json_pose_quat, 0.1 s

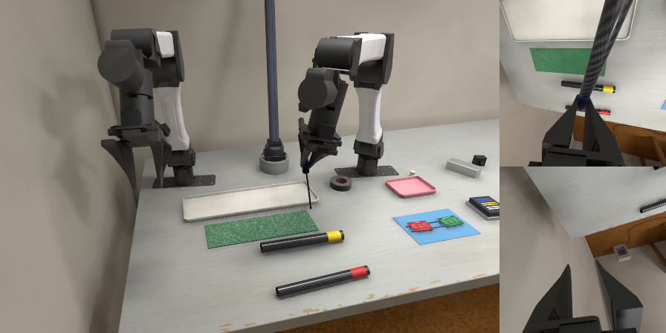R 452 -298 1025, 54 3 -84, -3 100 1, 44. L 325 30 982, 10 -22 -97, 7 97 -22, 15. Camera 989 -134 1325, -89 4 -46, 6 100 -3
{"right": {"position": [0.452, -0.298, 1.025], "rotation": [0.283, -0.012, 0.959, 0.011], "gripper": 0.044}, "left": {"position": [0.325, 0.030, 0.982], "rotation": [0.052, 0.028, 0.992, -0.110], "gripper": 0.015}}

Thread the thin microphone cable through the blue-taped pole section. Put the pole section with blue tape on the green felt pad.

{"right": {"position": [0.453, -0.301, 1.023], "rotation": [0.282, -0.005, 0.959, 0.014]}, "left": {"position": [0.316, -0.007, 0.971], "rotation": [0.060, 0.156, 0.981, -0.100], "gripper": 0.005}}
